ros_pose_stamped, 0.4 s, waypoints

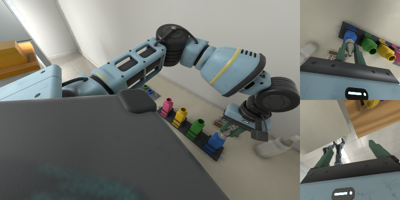R 352 -363 252, 0 -1 -100, 0 -100 1, 110. L 501 62 177, -1 1 -100, -35 94 1, 26. Base. Head 58 46. Camera 132 68 561, 36 59 -73, 85 -52 0
right_pose: {position: {x: 0.3520, y: -0.3631, z: 0.2518}, orientation: {x: 1.000, y: 0.000, z: 0.002, w: 0.003}}
right_gripper: {position: 0.1100}
left_pose: {position: {x: 0.5008, y: 0.0622, z: 0.1769}, orientation: {x: 0.179, y: -0.984, z: -0.005, w: 0.002}}
left_gripper: {position: 0.0258}
base: {forward: 0.0000, left: 0.0000, turn_left: 0.000}
head: {pan: 1.020, tilt: 0.812}

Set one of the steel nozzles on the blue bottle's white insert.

right_pose: {position: {x: 0.3522, y: -0.3630, z: 0.2511}, orientation: {x: 1.000, y: 0.000, z: 0.001, w: 0.003}}
left_pose: {position: {x: 0.5010, y: 0.0623, z: 0.1555}, orientation: {x: 0.291, y: -0.957, z: -0.003, w: 0.000}}
left_gripper: {position: 0.0160}
base: {forward: 0.0001, left: 0.0000, turn_left: 0.000}
